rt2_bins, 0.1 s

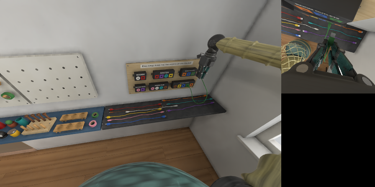R 715 -557 1067, 1 0 -100, 2 -100 0, 14. Base. Camera 135 -15 1433, 76 -10 -65, -13 -99 0

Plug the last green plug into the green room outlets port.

0 129 130 129 128 128 128 254 128 128 128
